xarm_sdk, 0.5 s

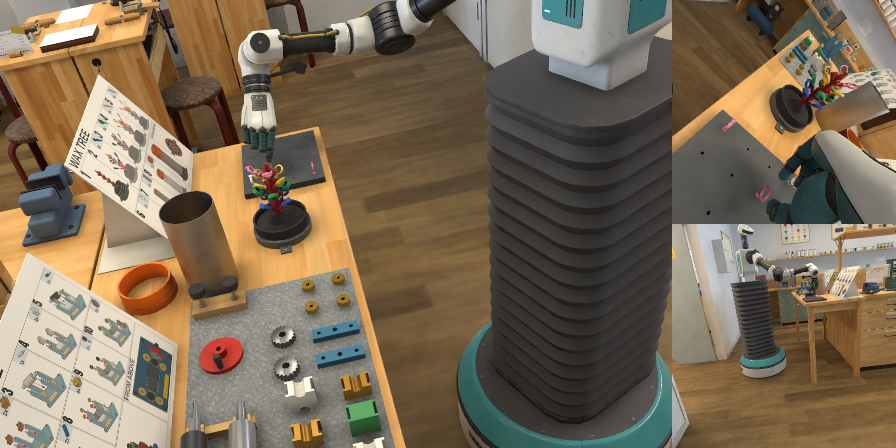R 468 -495 920, 16 -7 -99, 41 91 0, 13, tips 15 27 125, 15 66 125, 7 43 74, -10 40 66, -22 39 59. Base. Camera 911 726 1657, -34 -72 -60, -83 53 -16
arm.set_servo_cartesian([468.4, -495.3, 919.9, 179.7, 9.9, 155.6])
arm.set_gripper_position(112)
arm.move_thumb(15.0, 27.1, 124.6)
arm.move_index(15.0, 66.2, 125.1)
arm.move_middle(6.5, 43.2, 74.3)
arm.move_ring(-10.0, 40.1, 65.9)
arm.move_little(-21.7, 38.8, 59.5)
base.move(0.0, 0.0, 0.0)

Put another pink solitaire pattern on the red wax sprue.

arm.set_servo_cartesian([469.1, -496.9, 907.5, 179.3, 10.1, 156.1])
arm.set_gripper_position(113)
arm.move_thumb(14.7, 27.0, 124.5)
arm.move_index(14.7, 66.4, 125.1)
arm.move_middle(6.5, 43.2, 74.4)
arm.move_ring(-10.0, 40.6, 65.4)
arm.move_little(-21.4, 38.8, 59.4)
base.move(-0.1, -0.1, 0.0)
